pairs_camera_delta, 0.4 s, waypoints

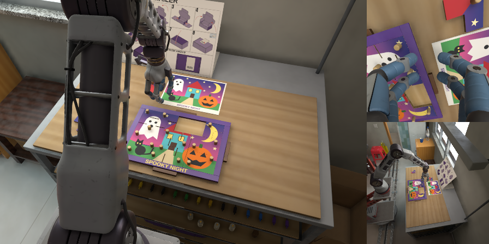R -82 -104 998, 4 64 77, 51 -67 54, 32, tips 18 -24 147, 18 24 147, -18 23 146, -18 -24 146. Base. Camera 1677, -1 -63 -78

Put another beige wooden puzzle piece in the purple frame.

position x=-34 y=-63 z=+66 rotation rx=+1.9 ry=+20.0 rz=+26.8 grip=+1 thumb thumb_x=+0 thumb_y=+0 thumb_z=+0 index index_x=+0 index_y=+0 index_z=+0 middle middle_x=+0 middle_y=+0 middle_z=+0 ring ring_x=+0 ring_y=+0 ring_z=+0 | base forward=+0 left=+0 turn_left=+0.0
